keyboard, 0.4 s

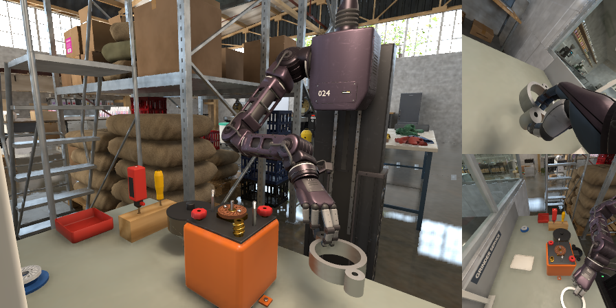R 183 253 458, 3 98 -18, 13 -18 -97, 27, tips 11 20 104, 20 60 106, 5 60 105, -9 36 47, -18 35 42. Base. Camera 409, 0 18 98, 100 0 0

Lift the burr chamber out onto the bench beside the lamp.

> f80 x15
